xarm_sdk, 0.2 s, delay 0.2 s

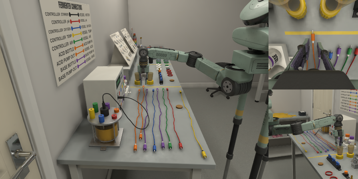R 746 -352 55, 2 -14 -99, -100 1 -2, 24. Base. Camera 692 969 528, 9 -92 -37, -100 -8 -4
arm.set_servo_cartesian([746.1, -352.2, 55.0, -178.9, -8.2, -90.7])
arm.set_gripper_position(171)
base.move(0.0, 0.0, 0.0)

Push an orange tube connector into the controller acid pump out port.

arm.set_servo_cartesian([747.0, -354.8, 40.9, -179.9, -8.5, -89.0])
base.move(0.2, 0.0, 0.0)
